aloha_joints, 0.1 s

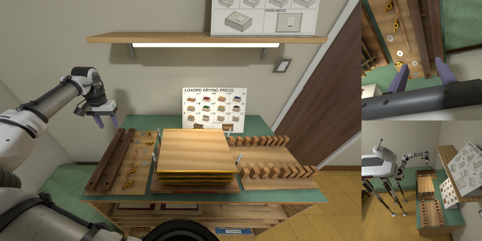R joints -80 108 85 84 -107 -96 -7, 691 328 237, 0 1 -100, -2 100 1, 57. Torso joints 675. Base. Head 0 39. Camera 256 0 618, 78 0 -63, 0 -100 0
[-1.397, 1.886, 1.488, 1.470, -1.871, -1.684, -0.120, 0.52, 0.675, 0.000, 0.000, 0.000, 0.000, 0.680]

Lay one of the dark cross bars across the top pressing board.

[-1.408, 1.831, 1.543, 1.524, -1.822, -1.613, -0.134, 0.52, 0.676, 0.000, 0.000, 0.000, 0.001, 0.680]
